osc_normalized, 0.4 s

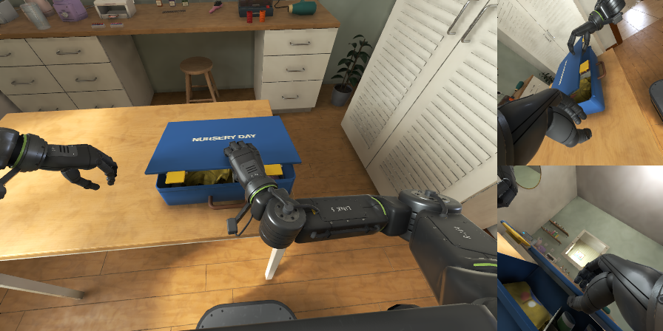R 445 12 160, 71 28 -65, 61 24 76, 22, tips 13 22 105, 18 57 105, 4 57 106, -11 57 102, -23 58 91. L 403 295 162, 0 0 -100, -48 88 0, 16, tips 13 -25 104, 18 -53 105, 4 -54 105, -10 -54 102, -23 -56 92. Base. Camera 128 -4 542, 62 -5 -79, -8 -100 0

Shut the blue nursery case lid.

[-0.020, -0.006, -0.108, -0.005, -0.024, -0.002, 0.47, -0.009, -0.002, -0.004, 0.000, 0.000, 0.000, 0.000, 0.000, 0.000, 0.000, 0.000, 0.000, 0.000, 0.000, 0.000, 0.000, 0.000, 0.000, 0.000, 0.000, 0.000, 0.62, 0.000, 0.000, 0.000, 0.000, 0.000, 0.000, 0.000, 0.000, 0.000, 0.000, 0.000, 0.000, 0.000, 0.000, 0.000, 0.000, 0.000, 0.000]
